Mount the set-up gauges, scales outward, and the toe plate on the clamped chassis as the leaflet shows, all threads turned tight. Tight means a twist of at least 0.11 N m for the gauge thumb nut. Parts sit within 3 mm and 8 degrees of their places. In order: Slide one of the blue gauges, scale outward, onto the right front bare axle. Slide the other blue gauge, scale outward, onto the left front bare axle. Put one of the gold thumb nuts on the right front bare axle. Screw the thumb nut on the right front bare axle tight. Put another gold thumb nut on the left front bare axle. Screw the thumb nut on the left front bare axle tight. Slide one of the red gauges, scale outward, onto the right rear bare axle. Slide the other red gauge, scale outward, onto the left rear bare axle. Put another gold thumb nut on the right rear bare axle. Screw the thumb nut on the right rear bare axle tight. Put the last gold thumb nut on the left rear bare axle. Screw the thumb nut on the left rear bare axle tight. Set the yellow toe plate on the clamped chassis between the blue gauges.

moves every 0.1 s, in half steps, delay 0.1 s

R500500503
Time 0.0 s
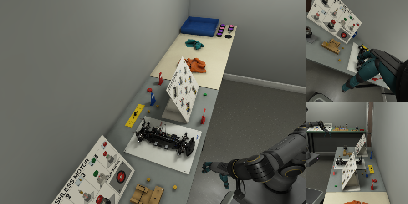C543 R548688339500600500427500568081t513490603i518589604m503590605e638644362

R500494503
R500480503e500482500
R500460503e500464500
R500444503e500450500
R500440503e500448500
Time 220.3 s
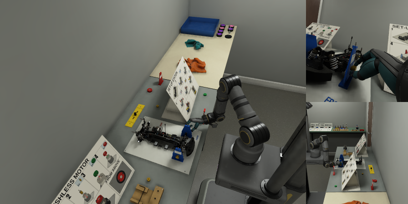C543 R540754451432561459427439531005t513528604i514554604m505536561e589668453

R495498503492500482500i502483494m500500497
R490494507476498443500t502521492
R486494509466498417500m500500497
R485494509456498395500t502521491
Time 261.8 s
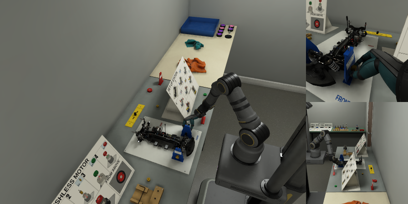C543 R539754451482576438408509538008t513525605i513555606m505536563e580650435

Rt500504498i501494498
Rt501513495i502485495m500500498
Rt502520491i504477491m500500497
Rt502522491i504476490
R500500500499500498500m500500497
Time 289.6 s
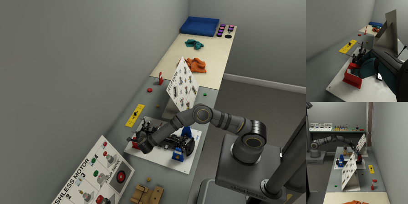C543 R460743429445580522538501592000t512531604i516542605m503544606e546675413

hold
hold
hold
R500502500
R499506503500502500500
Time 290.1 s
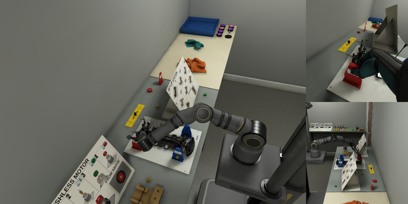C543 R460742429444580520540505591000t512531604i516542605m503544606e547674414

R500508504
R500506504
R502506504
hold
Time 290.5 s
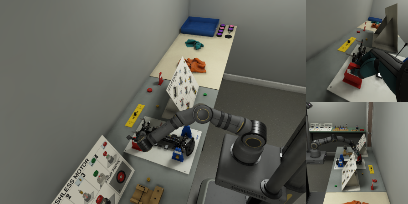C543 R460743429444580520541505591000t512531604i516542605m503544605e547675414

hold
R502502504503500496500
R503498505505500496500
R503498507507500497500
R504500509507500497500
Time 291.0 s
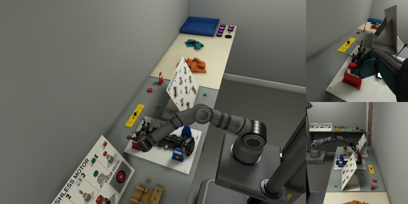C543 R460743429445581522541503591000t513531604i516542605m503543605e547675413

R504500509505500497500t501518493i500488495
R503498507505500497500
R504498509509500496500
R504498509513500494500i502486494
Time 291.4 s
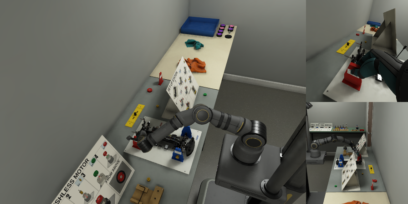C543 R461743431446581525541499591000t512531604i514542605m503543605e546676413

R504498509513500494500
R503498507511500495500i501487494
R503498507i500490496
R503498507i499492497
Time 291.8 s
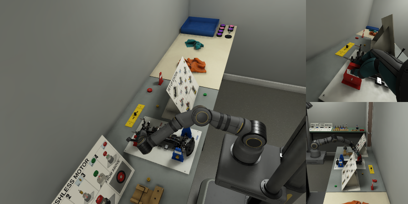C543 R461743432449580531541491591000t513531604i519542605m503543605e546677412

R503498507503500501500
R503498505
hold
hold
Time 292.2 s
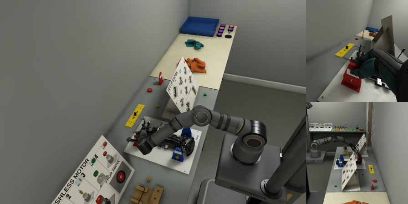C543 R461743433449580532541490591000t513531604i519543606m503543605e546677412

Rt500510497i498495498m500498499
Rt501500500i500501500m500499500
Rt500499500m500501500
Rt500500499i501502500m500503500
Rt499500499i500503501m500504500
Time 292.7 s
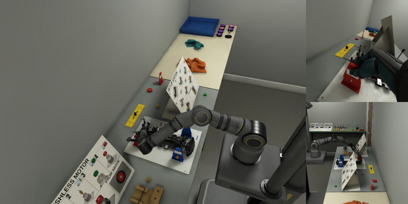C543 R462743433449580532541490591002t513528605i519543606m503542605e546677412

Rt500499499i500505501m500504500
Rt500494499i501514499m500509500
Rt500487500i499517499m500514500
Rt500490500i499517499
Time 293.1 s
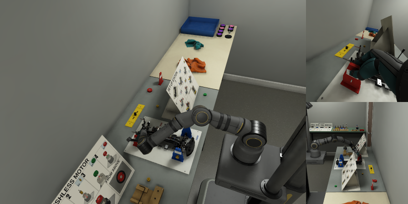C543 R462743433449580532541490591010t513525604i519547607m503548605e546677412

Rt500496500i499507499
Rt500502500i499501500
hold
R500496500i500499500
R500490500
